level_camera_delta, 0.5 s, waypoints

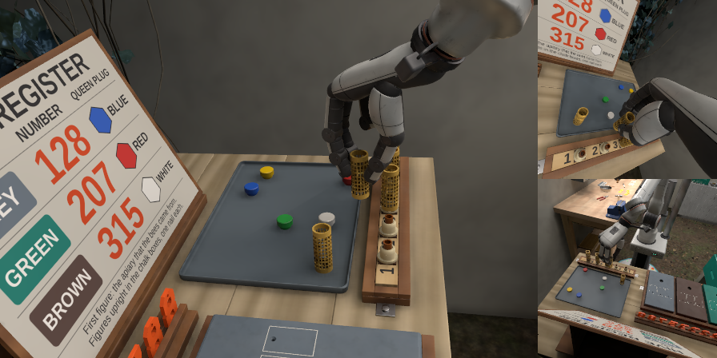R 98 378 671, -5 100 4, -67 -6 74, 13, tips 22 51 176, 34 87 178, 8 84 177, -14 60 80, -31 59 72. Camera 498, -5 50 87, 100 9 0

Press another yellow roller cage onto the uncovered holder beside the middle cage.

R536520464500505500487t502528490i497484495m500489495r500500500l501500500
